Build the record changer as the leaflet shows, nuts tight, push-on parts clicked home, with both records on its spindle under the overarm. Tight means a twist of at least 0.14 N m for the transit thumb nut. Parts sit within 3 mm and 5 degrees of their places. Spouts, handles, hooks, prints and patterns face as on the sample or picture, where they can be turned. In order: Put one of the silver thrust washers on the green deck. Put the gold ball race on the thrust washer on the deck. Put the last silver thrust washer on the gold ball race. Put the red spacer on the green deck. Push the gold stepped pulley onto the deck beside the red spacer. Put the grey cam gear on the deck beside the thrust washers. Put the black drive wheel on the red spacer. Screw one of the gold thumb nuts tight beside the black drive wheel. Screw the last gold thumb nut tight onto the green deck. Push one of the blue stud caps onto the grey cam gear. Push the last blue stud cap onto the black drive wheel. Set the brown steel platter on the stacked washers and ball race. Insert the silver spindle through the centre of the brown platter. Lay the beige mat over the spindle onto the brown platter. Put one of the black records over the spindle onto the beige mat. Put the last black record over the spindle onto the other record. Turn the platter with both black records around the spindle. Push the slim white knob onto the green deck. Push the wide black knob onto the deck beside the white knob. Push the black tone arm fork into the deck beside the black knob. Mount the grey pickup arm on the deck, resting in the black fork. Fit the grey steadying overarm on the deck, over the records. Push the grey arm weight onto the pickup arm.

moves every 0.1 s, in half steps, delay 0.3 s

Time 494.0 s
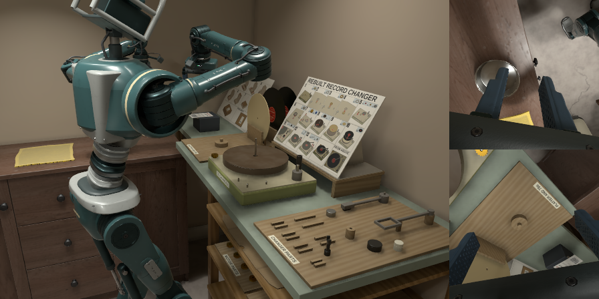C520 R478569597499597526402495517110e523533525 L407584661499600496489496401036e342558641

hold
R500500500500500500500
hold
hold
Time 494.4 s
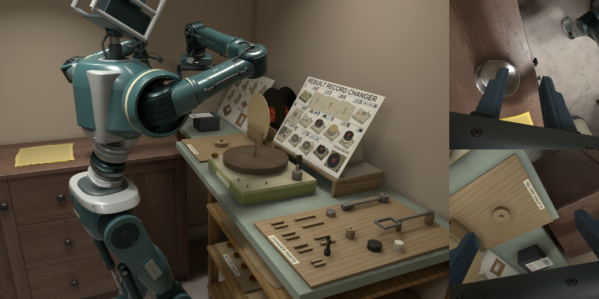C520 R473566600498596528400500492110e521531529 L407584661499600496489496401036e342558641

R500490500e502490499 L500490500e503492501
R500472500e502472499 L500472500e503476501
R500456500e499456498 L500456500e501458502
R502452499e499454498 L499452498e501454502
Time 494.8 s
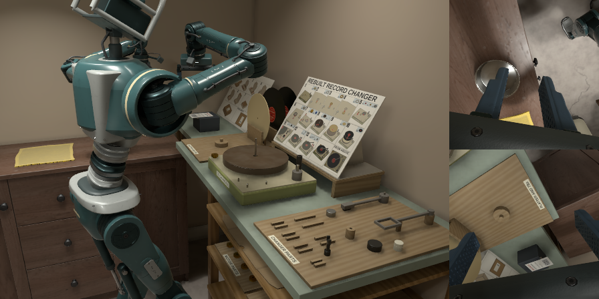C520 R473566600498596528400500492110e521531528 L407584661499600495489495401036e342558641

R502454499e500458500 L500456500e501456502
R500464500e502462499 L501462502e500460500
R500484500 L500482500
hold
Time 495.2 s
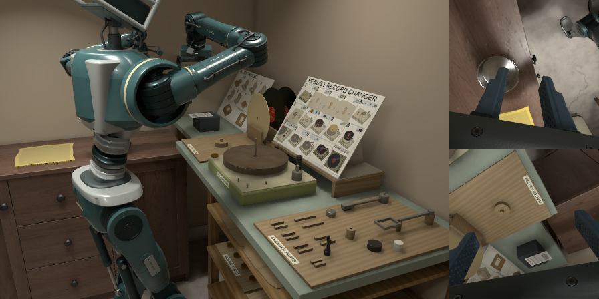C520 R473557600498596528400500492110e520523528 L407575661499600495489495401036e342551641

hold
hold
hold
hold
